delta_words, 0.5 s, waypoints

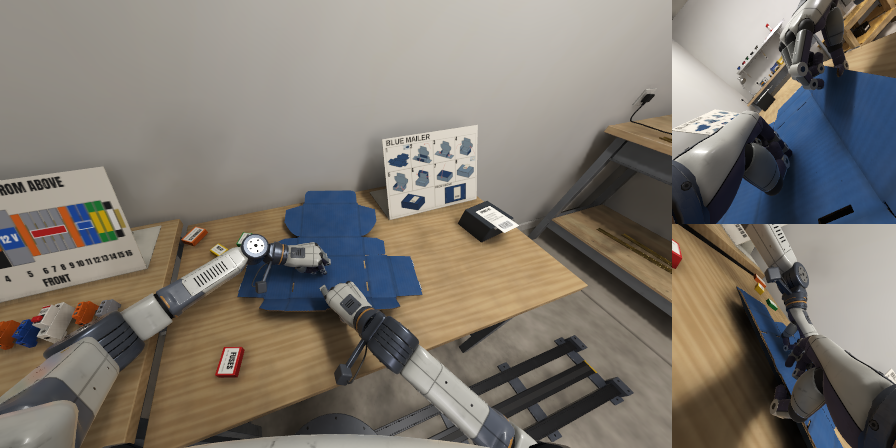R -1 577 274, -12 90 42, -66 -39 64, 18, tips 17 24 106, 17 70 107, 6 43 74, -10 40 66, -22 39 60. L -40 600 391, 45 88 15, -89 45 -1, 0, tips 21 -44 80, 17 -49 125, 6 -43 75, -10 -40 66, -22 -39 59. Base. Head 0 45. Camera 615, 0 71 71, 100 0 0

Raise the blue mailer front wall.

R right 10 up 20 away 30 tipaway 0 close 3t499503498m500500500r500500500l501501499 L down 11 near 1 tipleft 1t500501500i500502500m500500500r500500501l500500500 B500500500 E496499
